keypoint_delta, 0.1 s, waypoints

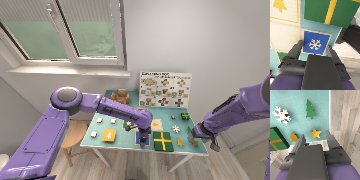R 372 578 227, 0 100 0, 100 0 -6, 72. L 47 608 257, 0 100 0, -6 0 -100, 85. Base. Camera 624, 0 64 77, 100 0 0

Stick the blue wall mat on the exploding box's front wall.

R500499499500500502500500500 L500495500502501500499500500 B500500500
